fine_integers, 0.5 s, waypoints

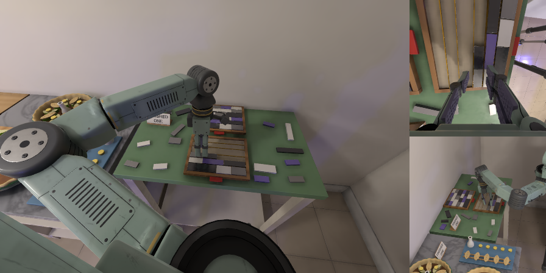R 559 170 855, -16 -5 -99, -94 -29 16, 36. Base. Head 22 48. Camera 229 29 1314, 62 25 -74, 37 -93 0
55865,16990,85452,24233,-17822,-1500,3565,0,0,0,3770,8382

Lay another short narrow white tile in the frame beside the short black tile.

52829,36242,85482,27062,-15159,-315,3565,-13,16,0,3760,8381
